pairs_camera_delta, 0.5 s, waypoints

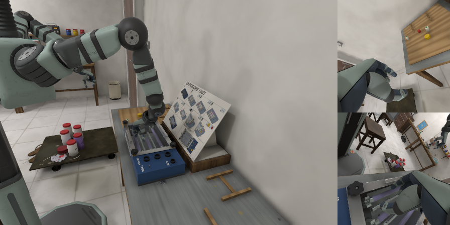R -138 117 822, -4 91 42, -78 -29 55, 24, tips 12 14 105, 13 64 105, 5 37 62, -8 34 55. L -523 -180 1152, -4 91 41, -62 30 -72, 23, tips 13 -15 105, 13 -64 105, 5 -37 62, -8 -34 55. Base. Camera 1376, 4 -91 -42

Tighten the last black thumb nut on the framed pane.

R: position x=-11 y=+30 z=-46 rotation rx=+0.8 ry=-23.8 rz=-10.8 grip=-1 thumb thumb_x=-1 thumb_y=+0 thumb_z=+0 index index_x=+0 index_y=+1 index_z=+0 middle middle_x=+0 middle_y=+0 middle_z=+0 ring ring_x=+0 ring_y=+0 ring_z=+0 | L: position x=+0 y=+0 z=+0 rotation rx=-0.1 ry=+0.0 rz=-0.1 grip=-1 thumb thumb_x=+0 thumb_y=+0 thumb_z=+0 middle middle_x=+0 middle_y=+0 middle_z=+0 ring ring_x=+0 ring_y=+0 ring_z=-1 | base forward=+0 left=+0 turn_left=+0.0
